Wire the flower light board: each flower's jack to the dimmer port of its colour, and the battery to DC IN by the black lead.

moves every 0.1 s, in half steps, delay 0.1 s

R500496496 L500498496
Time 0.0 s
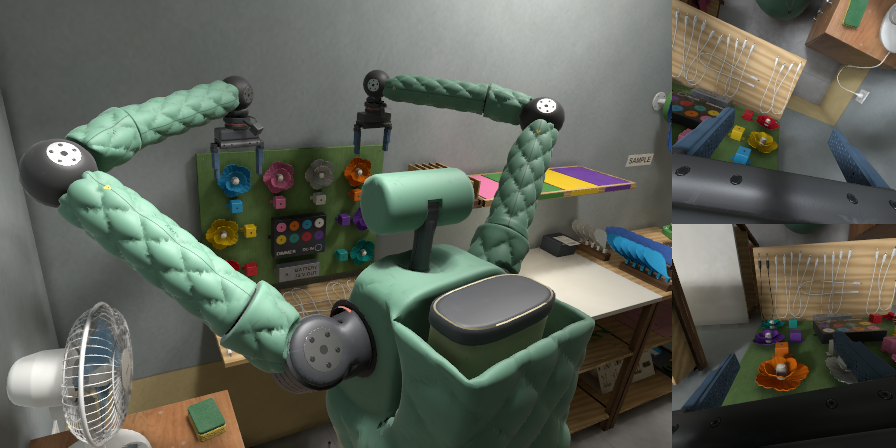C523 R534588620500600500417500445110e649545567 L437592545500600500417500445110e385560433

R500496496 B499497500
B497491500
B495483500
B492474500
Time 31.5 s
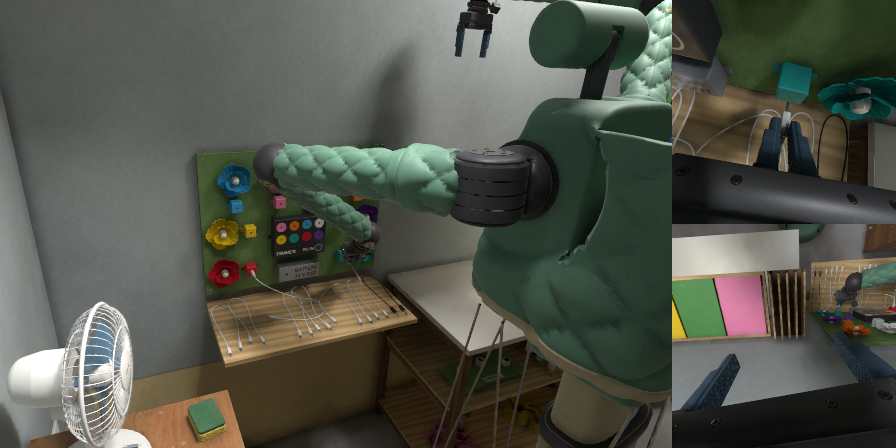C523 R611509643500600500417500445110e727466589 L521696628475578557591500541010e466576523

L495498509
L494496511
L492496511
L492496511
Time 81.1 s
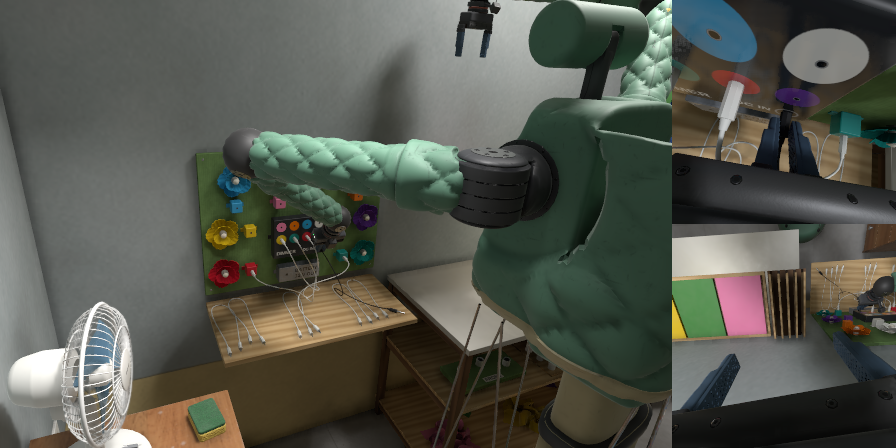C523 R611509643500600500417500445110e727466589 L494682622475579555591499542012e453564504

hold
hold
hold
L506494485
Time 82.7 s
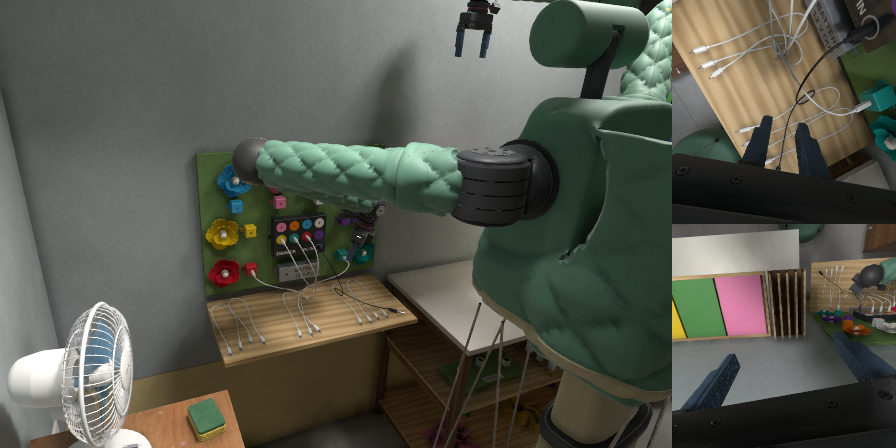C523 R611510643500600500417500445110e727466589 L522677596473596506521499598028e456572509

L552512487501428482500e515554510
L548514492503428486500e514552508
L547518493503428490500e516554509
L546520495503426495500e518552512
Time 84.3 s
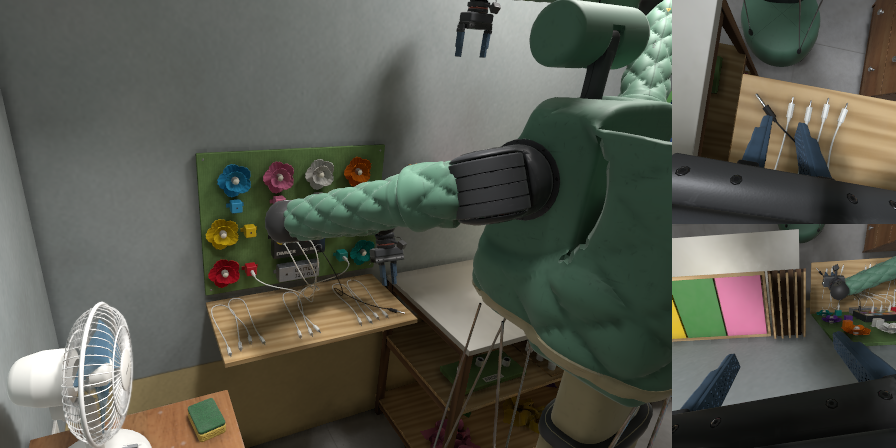C523 R611510643500600500417500445110e727466589 L558701593517591463409501458028e475614517

L517546498482440483500
L511544497483448484500e514554469
L507538495488460484500e512544473
L505532496494472490500
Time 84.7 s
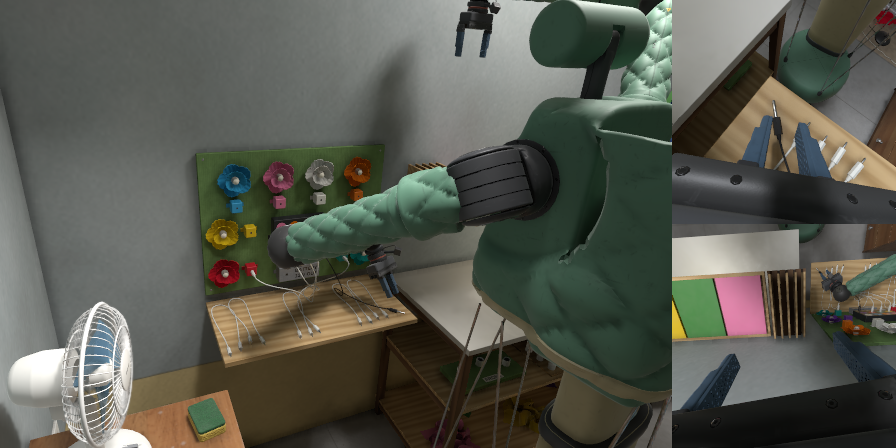C523 R611509643500600500417500445110e727466589 L562711593545581463437500423028e477627508

L504524497497482494500
L501510498
L499502497501498498500
hold
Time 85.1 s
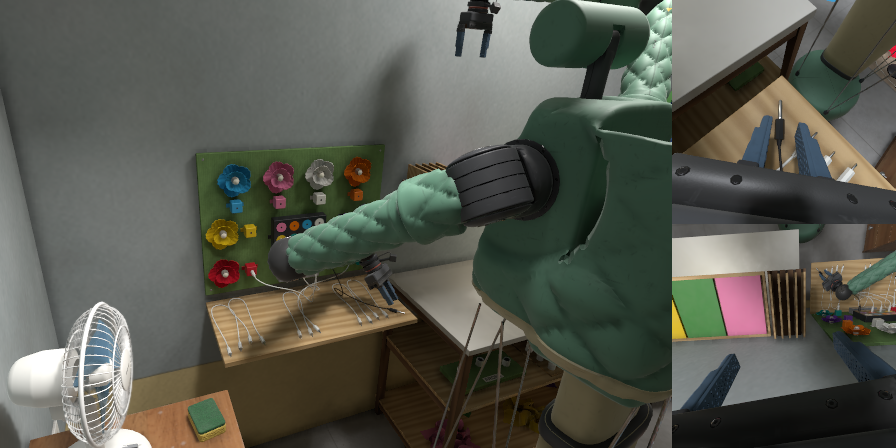C523 R611509643500600500417500445110e727466589 L563717593555577467449500414028e478633504

hold
L499512497502486505500
L501526498504476509500
L500532496505480507500
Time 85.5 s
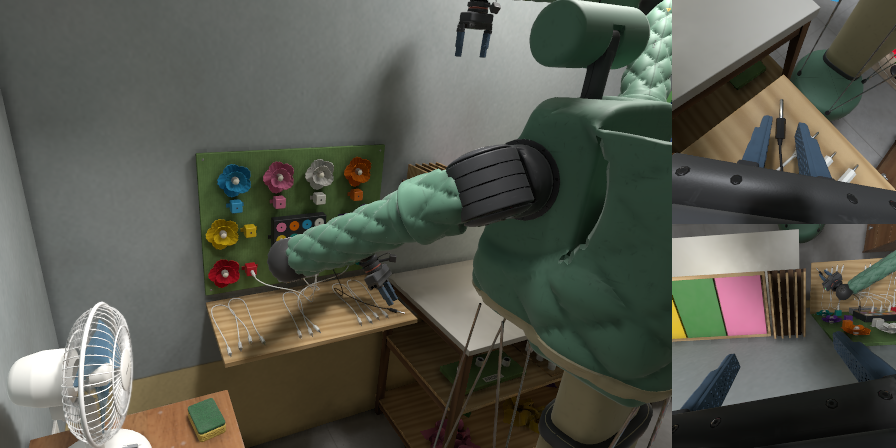C523 R611510643500600500417500445110e727466589 L563718593555578471453500412028e477633502

L499528497503488504500
L501520498
L500510500
hold
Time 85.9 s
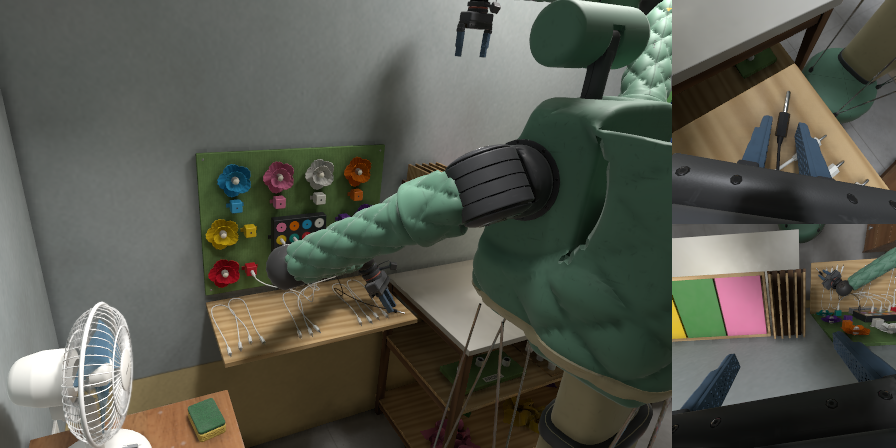C523 R611509642500600500417500445110e727466589 L563725593555580478463500407028e478636500

hold
L502498496502500501472
hold
hold
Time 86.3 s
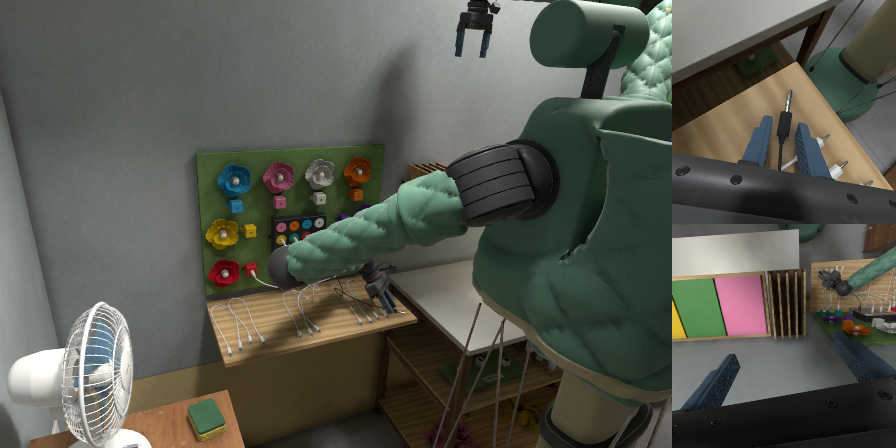C523 R611510643500600500417500445110e727466589 L563725593555581478462500407028e478636499

L499496497
hold
hold
hold
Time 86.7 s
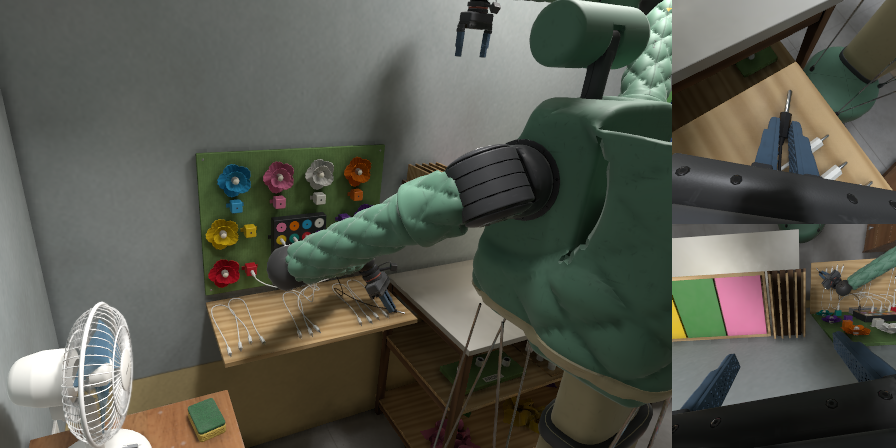C523 R611509643500600500417500445110e727466589 L563725593555581478462501407012e478636499

L499486497500508504500
L496470498502520510500e503474538
L492454498503536515500e500454555
L485444494505548521500e501444562
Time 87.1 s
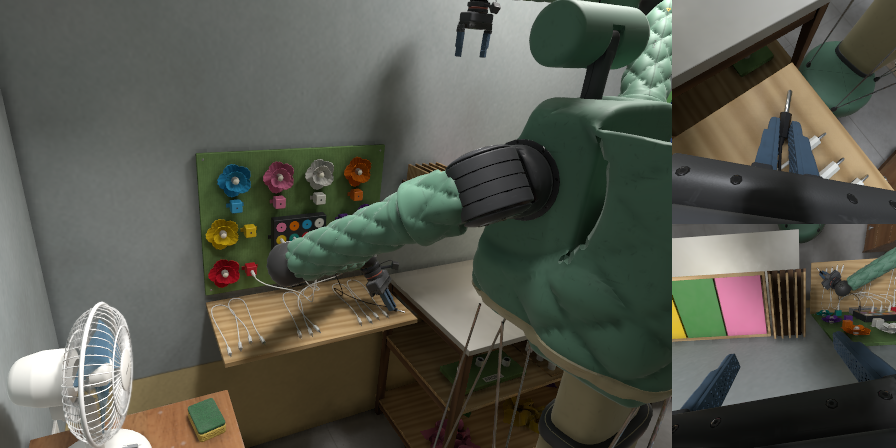C523 R611509643500600500417500445110e727466589 L563723593550583475456500410012e477633502

L480440491509558525500e499436561
L473440488513566527500e497430560
L467444485514570525500e494432549
L464452483515570522500e490436536
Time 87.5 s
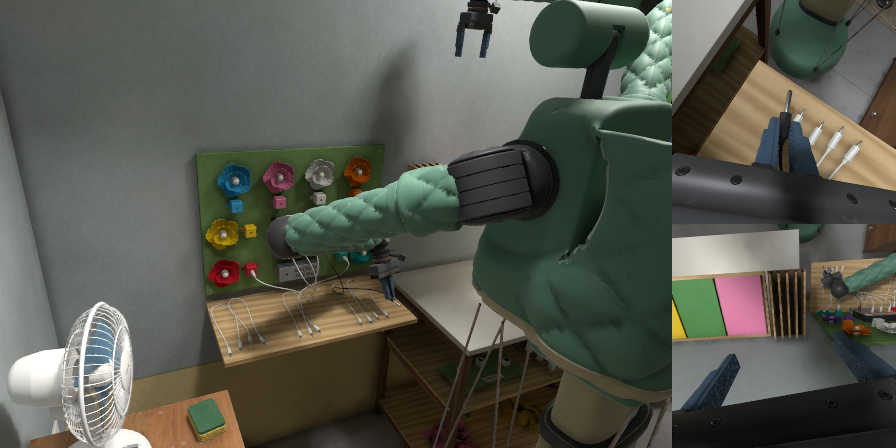C523 R612510643500600500417500445110e727466589 L558711592522592466423494436012e475619514

L459458483517570518500e484438521
L458462482518570517500e479440509
L454466480517572514500e475442500
L454470480517572511500e472446492
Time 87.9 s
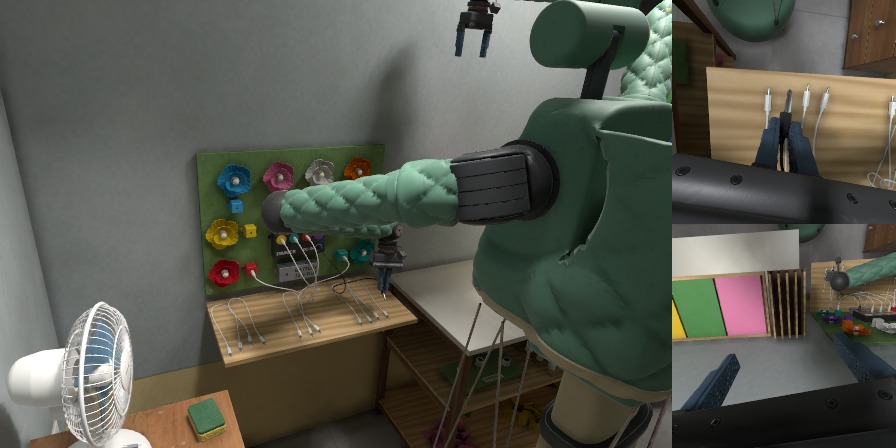C523 R611509643500600500417500445110e727466589 L551703589494596474403488477012e471604518

L451472481516572509500e467448480
L450476480515572506500e465450472
L447482481513574505500e463450464
L445486480511574506500e463452460
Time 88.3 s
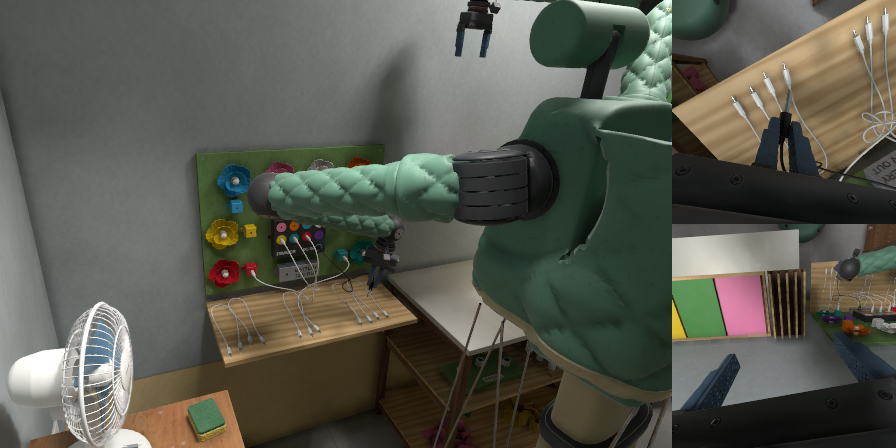C523 R611509643500600500417500445110e727466589 L539696585477597498409479535012e462592513

L442488480508572506500e465452459
L440490481505572507500
L436494484506572510500
L433498485505572512500e469454452
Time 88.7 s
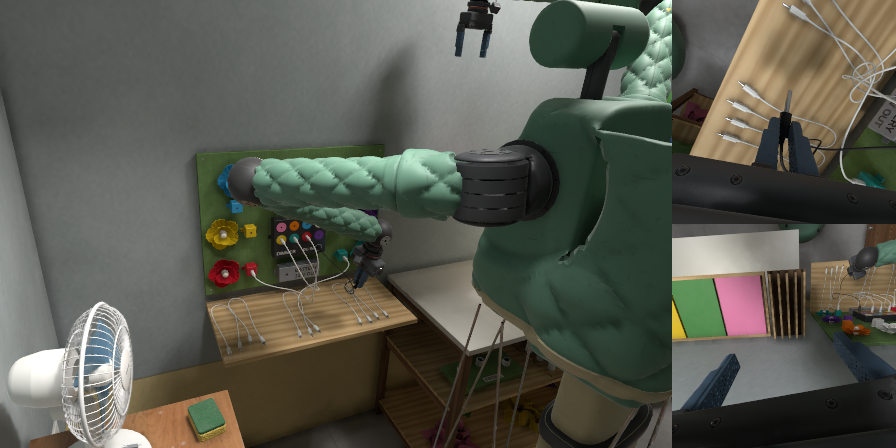C523 R611509643500600500417500445110e727466589 L526694582477596517442472577012e453580502

L432500486506572514500e475468450
L430502490508572518500e471488432
L429508493510568519500e472510421
L424510498512568520500e475518416
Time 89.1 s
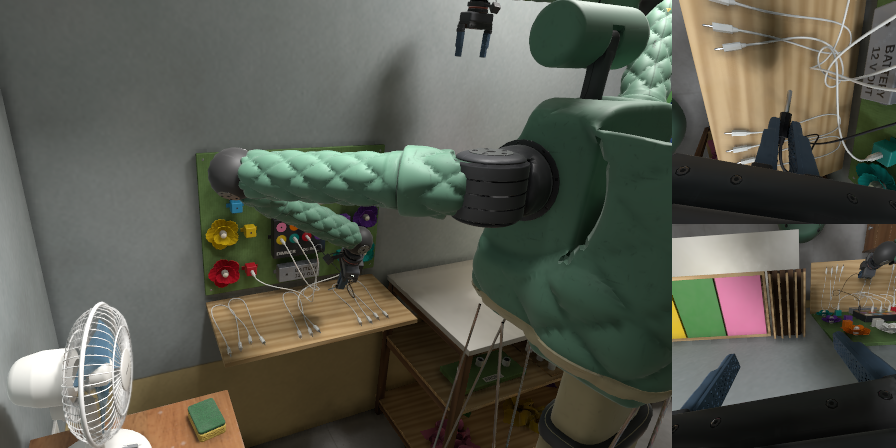C523 R611509643500600500417500445110e727466589 L513694580480593532487466593012e446573488

L421514503516568520500e477524411
L424514511520564518500e485516431
L418518522525564518500e490504451
L419518532527562517500
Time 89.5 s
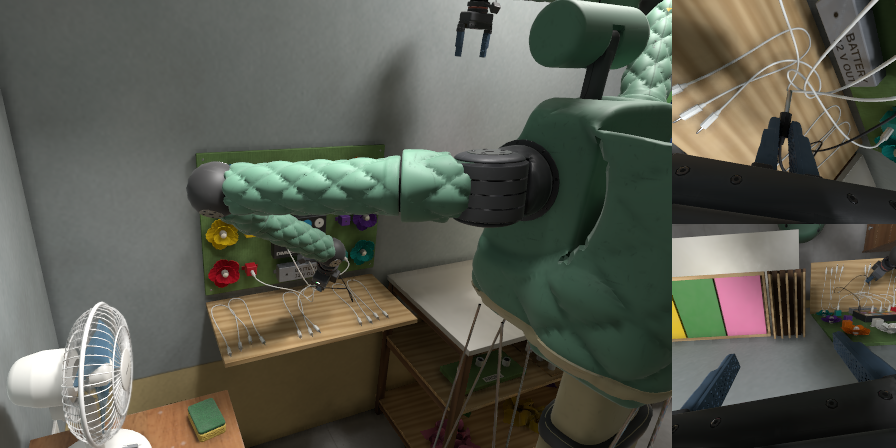C523 R611509642500600500417500445110e727466589 L497697580488586550539458582012e441577469

L425520542526556511500
L432520550524548506500
L441514555518532505500
L457508550510516503500
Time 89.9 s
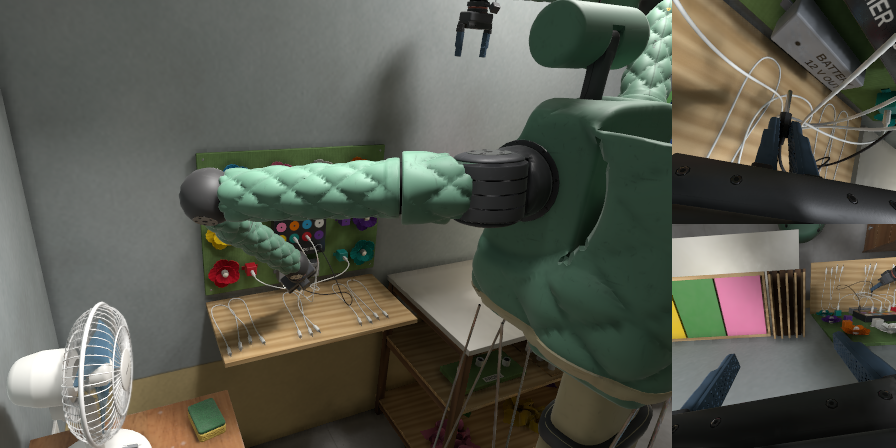C523 R611509642500600500417500445110e727466589 L478703590509573568576451543012e440579464

L473504542
L483500532
L496496516
L501496503
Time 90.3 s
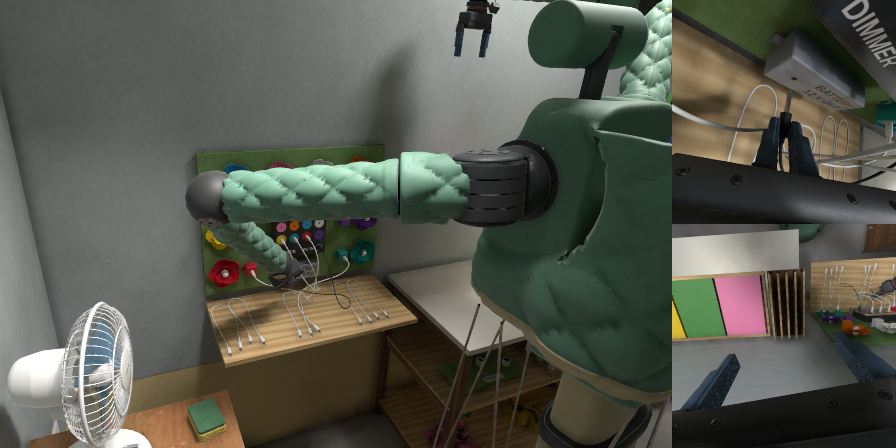C523 R611509643500600500417500445110e727466589 L471705600513570570579450535012e441581469

hold
hold
L499498502
L496498507
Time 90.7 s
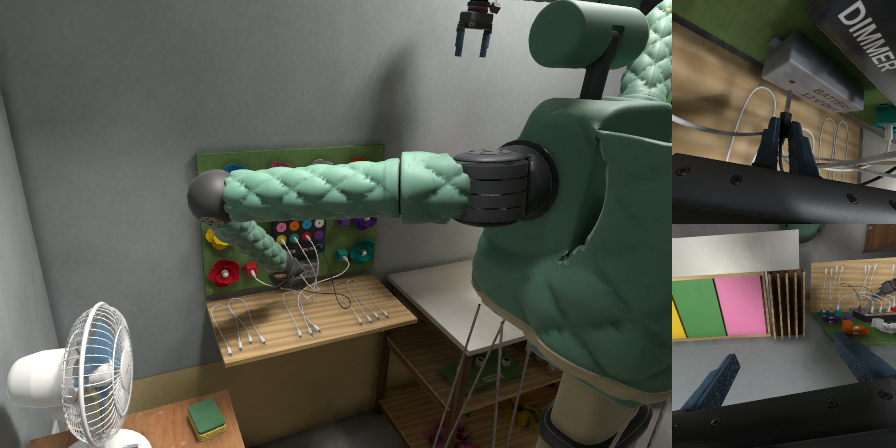C523 R611509642500600500417500445110e727466589 L471705600513570570579450535012e442581470

L495498509
L498496508
L501496507
L498496508
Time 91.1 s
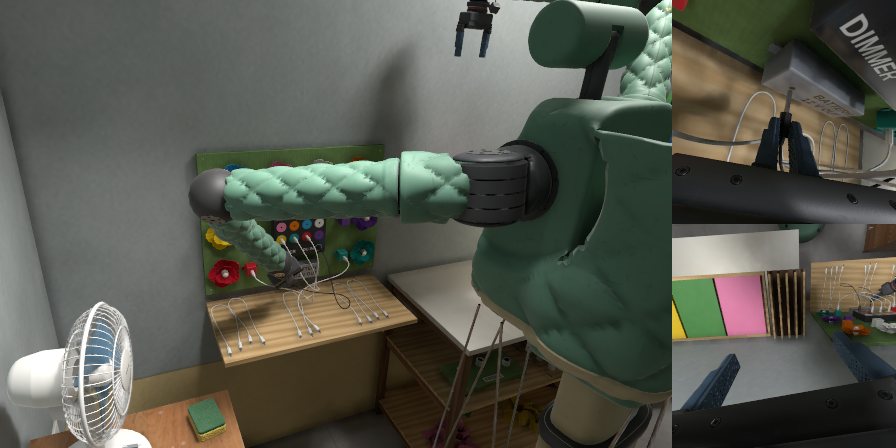C523 R611509643500600500417500445110e727466589 L470705602513570570579450535012e442580472

L493498512
L491498516
L493498517
L492498519502498501500
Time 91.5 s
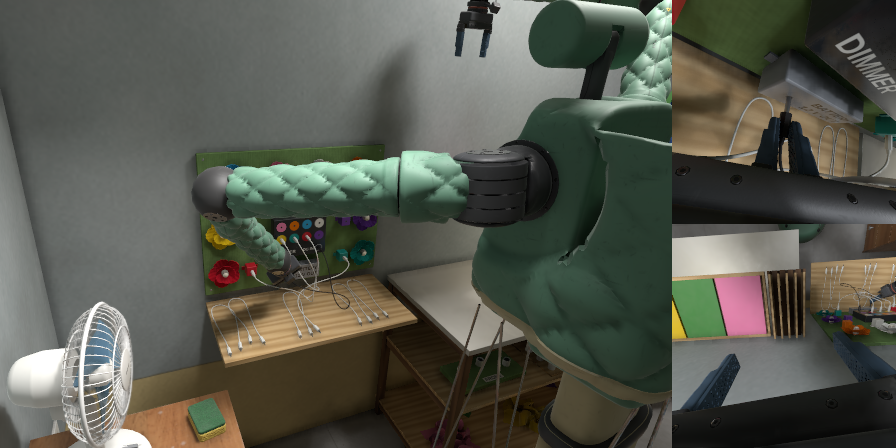C523 R611509642500600500417500445110e727466589 L468705605513570570579450535012e443580475

L489496524
L488496523
L487496525
L487496525
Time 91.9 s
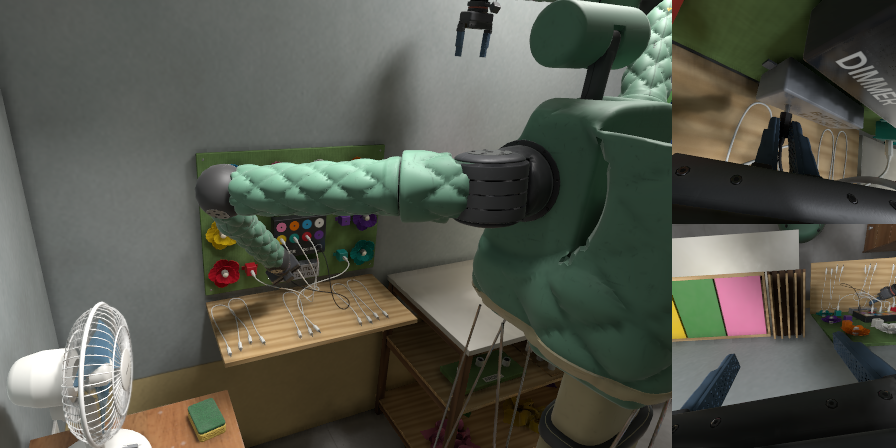C523 R611509642500600500417500445110e727466589 L468705608514570570579450535012e444579478

L488498523
L491496518502498501500
hold
hold
